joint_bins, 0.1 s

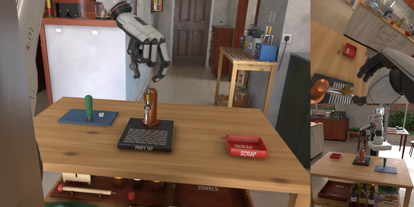R joints 24 24 77 -71 111 75, 533 -352 242, 0 0 -100, -66 -76 0, 50, tips 21 31 176, 34 102 178, 9 102 178, -14 57 94, -30 55 84. Torso joints 454. Camera -264 -118 443, 89 -30 -34, -31 -95 3

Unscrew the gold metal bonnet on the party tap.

128 128 129 128 128 128 93 128 128 128 128 128 128 128 128 128 128 128 128 128 128 128 128
